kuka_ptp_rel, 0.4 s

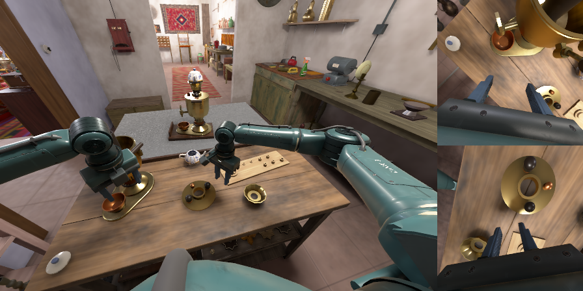R joints 77 33 -87 92 83 -84 112, 474 -123 91, -5 7 -100, 80 60 0, 36. L joints 85 46 -84 114 78 -96 -77, 440 191 180, 14 10 -99, 59 -81 0, 70. Torso joints 401. Base. Head -14 38. Camera 113 -20 551, 76 -19 -62, -24 -97 0

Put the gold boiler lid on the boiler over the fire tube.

R: PTP_REL {A1 -3.89, A2 16.08, A3 2.89, A4 8.25, A5 4.99, A6 2.56, A7 -6.17}
R: GRIP(89.1)
L: PTP_REL {A1 -1.96, A2 -12.79, A3 -3.30, A4 -3.32, A5 -0.43, A6 4.77, A7 -11.57}
